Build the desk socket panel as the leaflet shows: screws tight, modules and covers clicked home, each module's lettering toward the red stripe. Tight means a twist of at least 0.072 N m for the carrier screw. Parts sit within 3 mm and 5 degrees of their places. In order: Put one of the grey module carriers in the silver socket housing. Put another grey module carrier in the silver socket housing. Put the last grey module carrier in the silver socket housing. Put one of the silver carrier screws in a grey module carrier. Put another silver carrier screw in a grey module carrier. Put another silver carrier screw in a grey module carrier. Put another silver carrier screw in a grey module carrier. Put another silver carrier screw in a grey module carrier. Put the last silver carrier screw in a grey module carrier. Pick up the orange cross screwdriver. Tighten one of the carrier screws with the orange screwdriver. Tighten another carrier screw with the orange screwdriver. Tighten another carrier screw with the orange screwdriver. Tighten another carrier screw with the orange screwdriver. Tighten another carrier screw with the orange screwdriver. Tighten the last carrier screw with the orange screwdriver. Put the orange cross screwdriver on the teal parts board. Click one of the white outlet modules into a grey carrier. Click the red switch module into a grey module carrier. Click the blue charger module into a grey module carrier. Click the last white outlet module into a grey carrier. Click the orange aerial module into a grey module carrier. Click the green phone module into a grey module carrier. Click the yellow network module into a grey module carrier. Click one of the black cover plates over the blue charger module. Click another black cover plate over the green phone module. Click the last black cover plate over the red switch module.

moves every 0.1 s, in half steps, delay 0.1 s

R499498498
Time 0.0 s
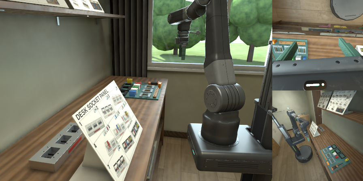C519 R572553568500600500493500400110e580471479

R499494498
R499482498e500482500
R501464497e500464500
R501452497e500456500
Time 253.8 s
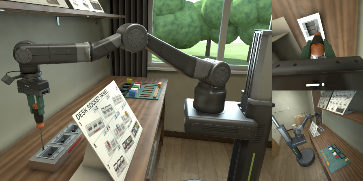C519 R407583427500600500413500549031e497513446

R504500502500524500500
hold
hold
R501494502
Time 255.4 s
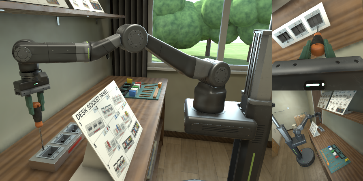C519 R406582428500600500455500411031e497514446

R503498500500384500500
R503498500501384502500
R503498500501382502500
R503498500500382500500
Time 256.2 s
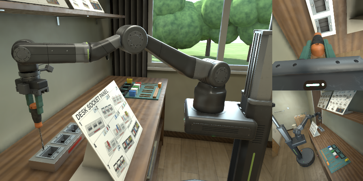C519 R406582427500600500597500474031e497514445

R504498502500382500500
R504498502498382501500
R504498502498392501500
R504502502500434500500
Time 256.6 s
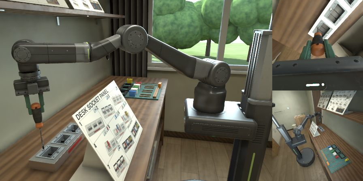C519 R406582427500600500574500567031e497513445

R504508502500484500500
R503506500500544500500
R502502503500592500500
R501502502500614500500
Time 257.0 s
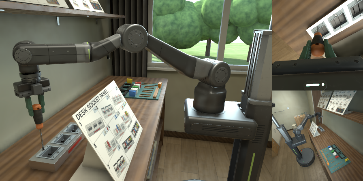C519 R406583427500600500571501570031e497513445

R501502502500618500500
R501502502502618499500
R502502503499618498500
R502502503499618498500
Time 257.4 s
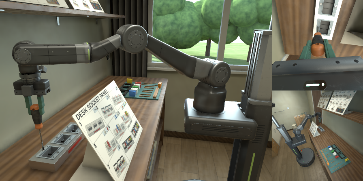C519 R406583427500600500600500490031e497514445

R502502503500618500500
R502500503500616500500
R504500505499616498500
R504500505499618498500
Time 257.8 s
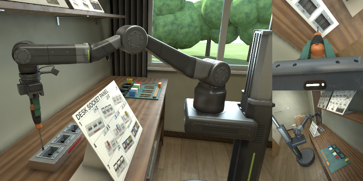C519 R406583427500600500556500417031e497514445

R504500502500618500500
R504500502500616500500
R505500504500616500500
R505500504498618501500
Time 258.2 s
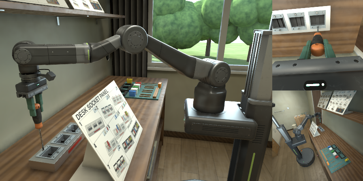C519 R406583427500600500470500405031e497514445

R504500502500618500500
R504500502500616500500
R504500502500616500500
R504500502498616501500
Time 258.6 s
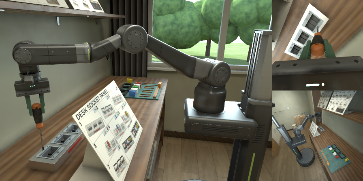C519 R406583427500600500404500473031e497513445

R504500502500618500500
R503500500500618500500
R503500500500608500500
R503500500500568500500
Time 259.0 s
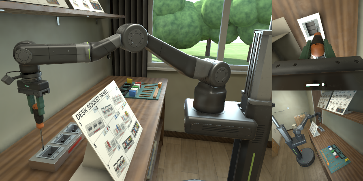C519 R407583427500600500413500549031e497513446

hold
hold
R504500502
hold
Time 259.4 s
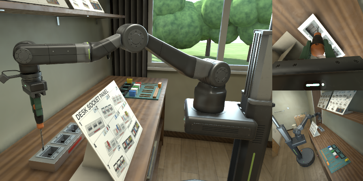C519 R407583427500600500431501573031e497513446

hold
R502494503
R502488503500492500500
R502488503501450502500
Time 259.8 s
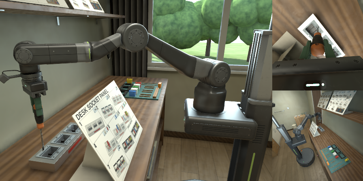C519 R407583427500600499431500573031e497513446

R502492503501406502500
R501496502500386500500
R501498502500384500500
R502498503500384500500
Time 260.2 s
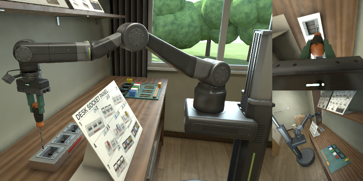C519 R407582427500600500402500522031e497512446

R502496503500384500500
R500496503500384500500
R501498502500384500500
R500498500500382500500
